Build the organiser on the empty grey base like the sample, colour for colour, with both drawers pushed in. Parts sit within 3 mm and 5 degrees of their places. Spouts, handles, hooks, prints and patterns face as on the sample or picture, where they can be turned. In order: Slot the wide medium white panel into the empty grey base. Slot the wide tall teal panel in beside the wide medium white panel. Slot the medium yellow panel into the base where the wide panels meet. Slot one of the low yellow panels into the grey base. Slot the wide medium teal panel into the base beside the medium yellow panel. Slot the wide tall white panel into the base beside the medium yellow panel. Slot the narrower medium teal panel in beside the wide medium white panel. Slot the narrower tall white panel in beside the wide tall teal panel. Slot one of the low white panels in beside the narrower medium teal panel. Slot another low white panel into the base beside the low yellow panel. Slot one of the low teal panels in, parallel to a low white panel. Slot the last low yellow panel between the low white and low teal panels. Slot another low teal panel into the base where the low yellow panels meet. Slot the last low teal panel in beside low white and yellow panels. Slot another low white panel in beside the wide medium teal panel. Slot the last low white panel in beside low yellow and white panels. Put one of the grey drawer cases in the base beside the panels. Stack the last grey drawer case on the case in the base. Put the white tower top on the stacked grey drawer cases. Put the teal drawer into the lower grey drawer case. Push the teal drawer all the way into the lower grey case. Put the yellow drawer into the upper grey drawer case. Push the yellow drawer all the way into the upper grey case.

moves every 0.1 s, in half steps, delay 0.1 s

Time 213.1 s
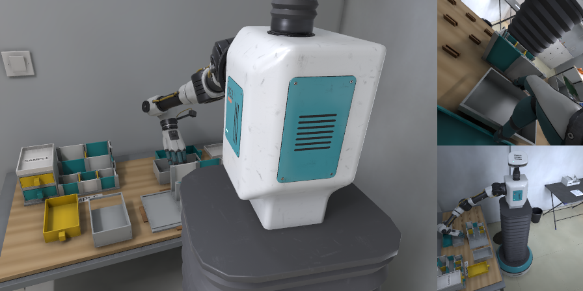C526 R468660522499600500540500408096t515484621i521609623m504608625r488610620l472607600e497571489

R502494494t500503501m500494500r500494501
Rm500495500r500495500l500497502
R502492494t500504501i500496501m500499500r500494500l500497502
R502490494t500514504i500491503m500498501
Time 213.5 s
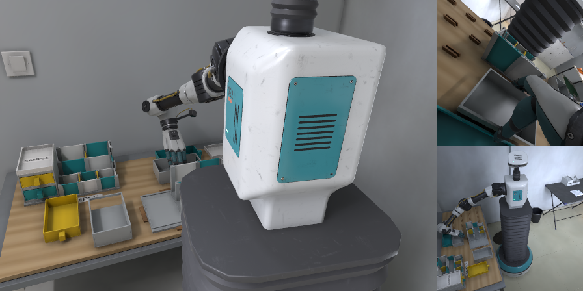C526 R468660522499600500540501408096t515483621i521609623m504602625r488603622l472601604e497571490

Rt500525505i500487504m500495501r500498500
Rt500532505i500485504m500492500r500496501
Rt501531505i500486504m500493500
hold
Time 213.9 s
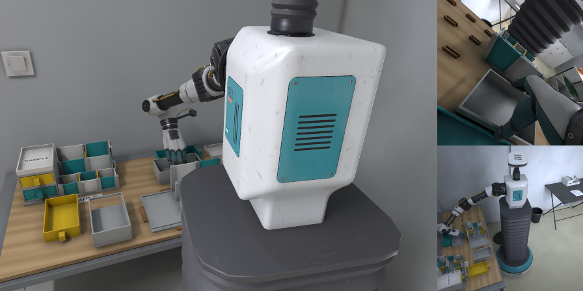C526 R468659522499600500540500408096t515485622i521607624m504601626r488601621l472599605e497570490

Rt500528504
R500486494
R502468494
R494444496502502500500
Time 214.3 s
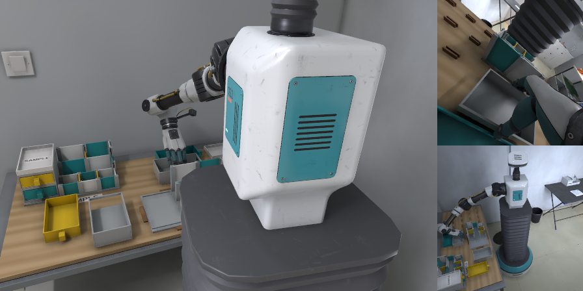C526 R468659522499600500540500408096t516486622i521607624m504602625r488602621l472599605e498569490

R485428491
R463418483500504500500t498527504m500491501
R442414476500508500500
R424414470500510500500
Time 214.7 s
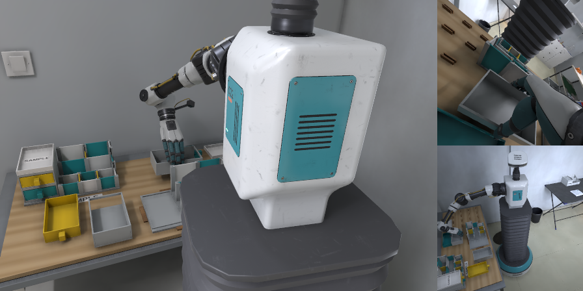C526 R465648522500600501539501408096t516486622i521607624m504602625r488602621l472599605e497554495

R416420464500510500500
R413426457498510500500
R413432453498510502500
R414438445500510502500
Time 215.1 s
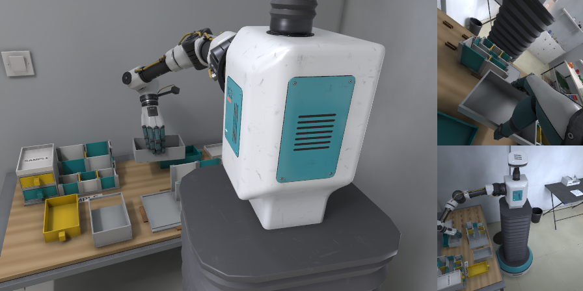C526 R449633516500600501533501406096t516486622i521607624m504602626r488602621l472599605e491546495

R414442439500510500500
R419448432500512500500t497527504i500487504m501491500
R422454422500512502500
R428464414502512502500
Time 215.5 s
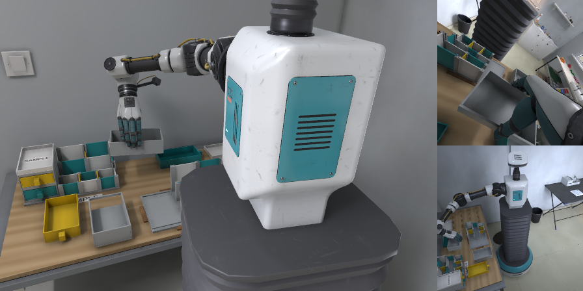C526 R432623505500600500526500403096t515486622i521606624m504602626r488602621l472599605e489553493

R435478405500512500500
R445496402500512500500
R455516402500510502500
R468526419500506502500
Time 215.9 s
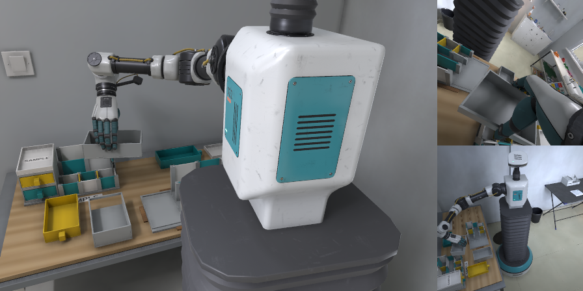C526 R418619488500600501518501402096t514487622i521606624m504603625r488603621l472599605e486560490

R478526442498504502500
R488518467
R497508484500502500500
Rt499526504i499488503r501493501
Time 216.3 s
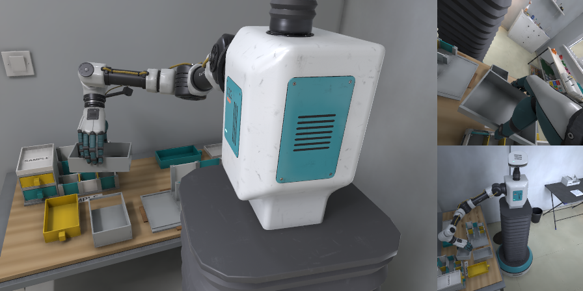C526 R413625476500600500515500401096t514487622i521606624m504603625r488603621l472599605e484569486

hold
hold
hold
hold
R502496500
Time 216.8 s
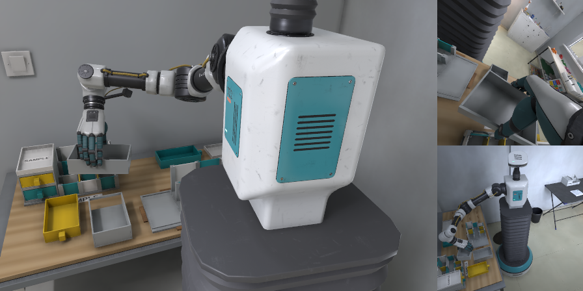C526 R413625476500600500515500401096t514486622i521607624m504602625r488602621l472599605e484570486

R504498502
hold
hold
hold
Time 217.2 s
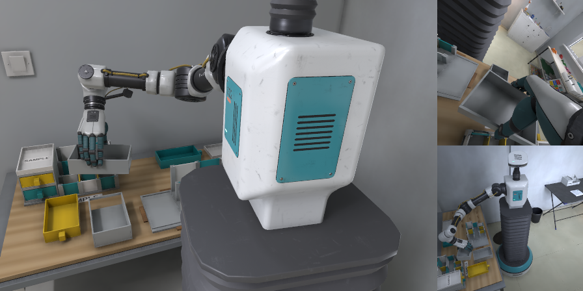C526 R413625476500600500515500401096t514486622i521607624m504602625r488602621l472599605e484570486

B502501497
B507506488
B514512474
B522519458
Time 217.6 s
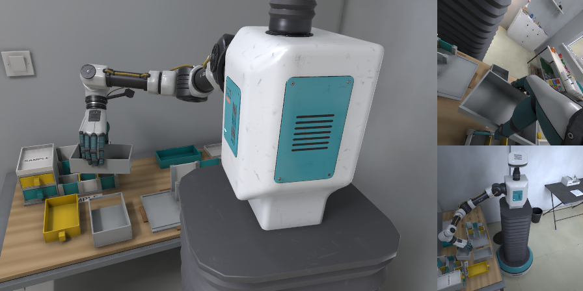C526 R415626478500600500512500401096t514486622i521607624m504602625r488602621l472599605e484570485

Rt500525504r500492502 B530524445
B536528436
B539531430
Ri499488503r501494501 B541533425
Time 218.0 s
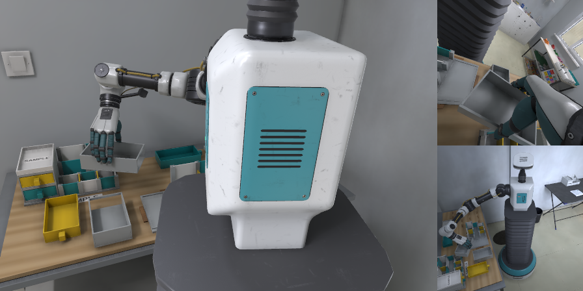C526 R423625481500600501496501400096t515486622i521607624m504602625r488602622l472599605e492570479

B541532425
B540530427
R500496500 B536528433
B531525442
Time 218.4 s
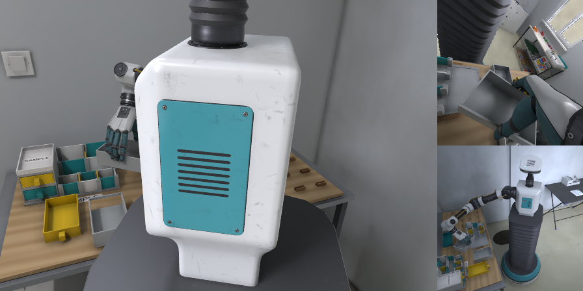C526 R434625485500600500475500403096t515486622i520607624m504602625r488602622l472599605e502570467

B524520456
B516513469
B508507484
Rt498525504m500490501 B503505491
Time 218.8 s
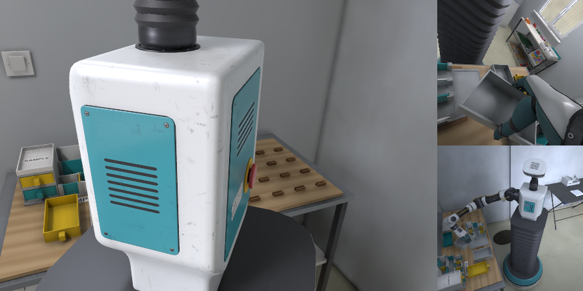C526 R440625486500600500464500407096t515486622i520607624m504602625r488602622l472599605e506570459

B503510485
B507520470
B511530454
B515538443
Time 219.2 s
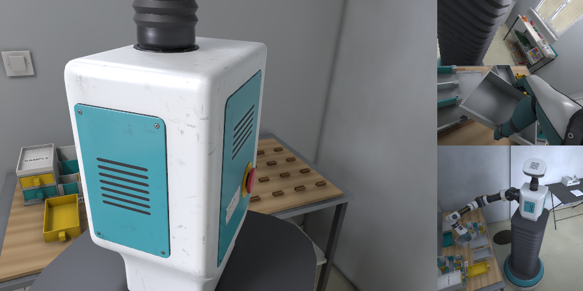C526 R447626485500600500458500409096t515486622i520607624m504602626r488602622l472599605e510570454

B518544433
B520548427
Rt497525504i500490503 B520548424
B520548424
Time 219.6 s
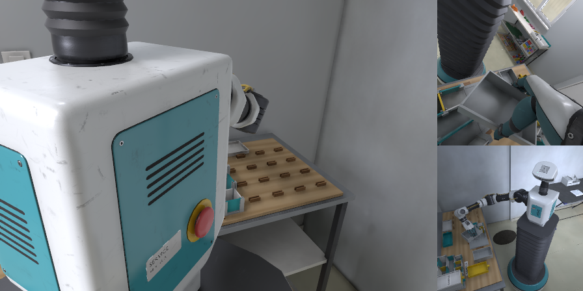C526 R463625473500600501441501419096t515486622i520607624m504602626r488602622l472599605e519569434

B518545429
B516541437
B514535446
B510526459
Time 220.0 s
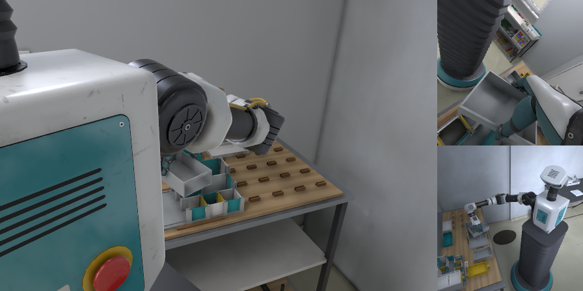C526 R477625461500600500426500433096t514486622i521607624m504602626r488602622l472599605e524570410

B506517472
B503508487
hold
hold
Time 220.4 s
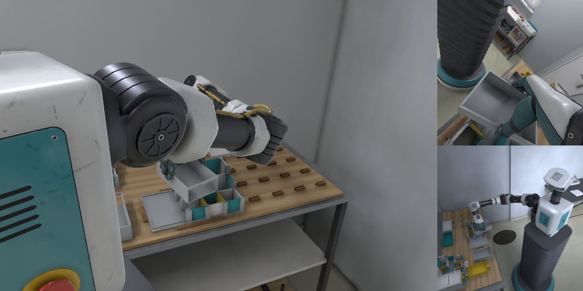C526 R481625456500600500422500438096t514486622i521607624m504602626r488602622l472599605e524570400

hold
hold
hold
hold
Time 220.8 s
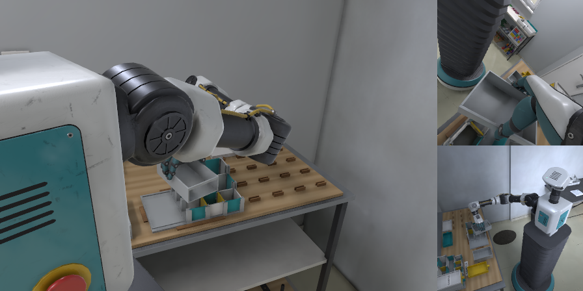C526 R482625456500600500422500438096t514486622i521607624m504602626r488602622l472599605e525570400

hold
hold
R482502505500506500500
R459508511500514500500
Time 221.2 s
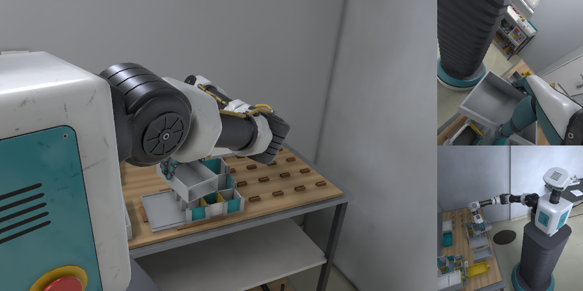C526 R481625456500600500422500438096t514486622i521607624m504602626r488602622l472599605e525570400

R430510521500524500500
R416508528500530500500
R414506530500528500500
R428506525500524500500
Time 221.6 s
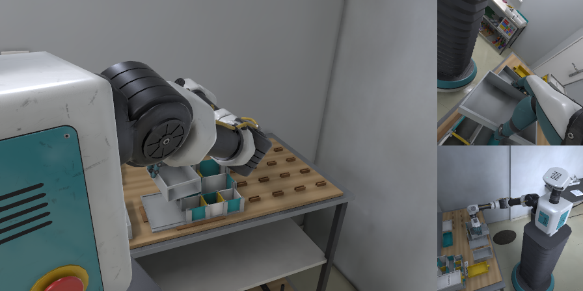C526 R468628461500600500413500451096t514486622i521607624m504602626r488602622l472599605e516578401

R453514517502516500500
R475526508502510500500
R490542501
R496552498
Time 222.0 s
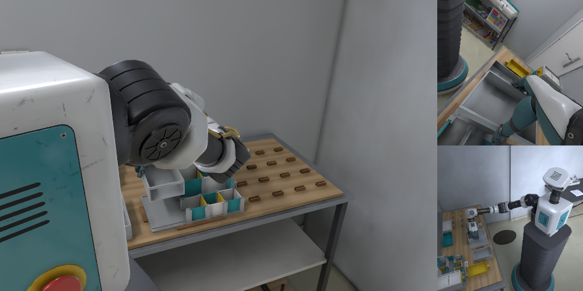C526 R460632465500600500408500460096t514486622i521607624m504602626r488602622l472599605e506583402

R500558496
R500560496
R498560496t499524504i499491503m501490500r500493502
R500558496
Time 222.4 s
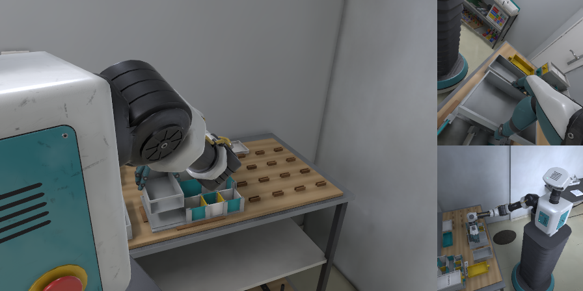C526 R460645465500600500408500460096t514486622i521606624m504602626r488602622l472599605e501587401

R500548498
R500536498
R500518496r501494501
hold
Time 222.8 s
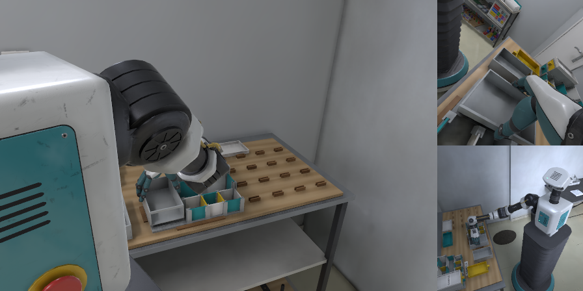C526 R460655465500600500408500460096t514487622i520606624m504602626r487602622l472599605e495589401

hold
hold
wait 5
R504496500498500502500
R508498503498500504500
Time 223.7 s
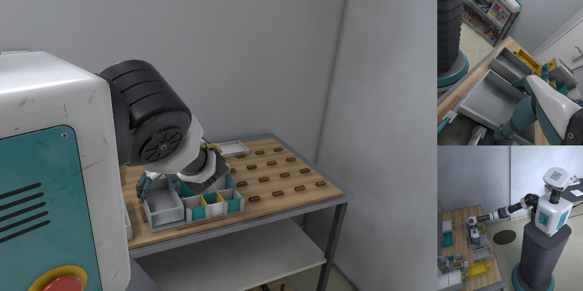C526 R460655464500600500408500460096t514487622i520606624m504602626r488602622l472599605e494590401

R508502501
R504504498
hold
hold
